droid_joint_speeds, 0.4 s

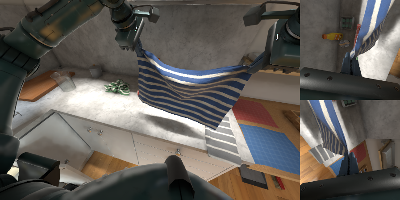R joints 127 52 -91 118 88 -96 -14, 450 -223 1306, 57 -13 -81, 79 -18 59, 2. L joints 105 40 -71 102 79 -92 -41, 530 146 1305, 58 -12 -81, -79 16 -59, 2. Torso joints 498. Base. Head 12 42. Camera 111 17 1433, 73 15 -67, 21 -98 0

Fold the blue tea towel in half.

[-0.17, -0.11, -0.04, -0.23, -0.15, 0.18, -0.17, 1.00, -0.06, -0.03, -0.05, -0.17, -0.12, 0.07, -0.09, 0.98, 0.000, 0.000, 0.000, 0.000, 0.00, 0.00]
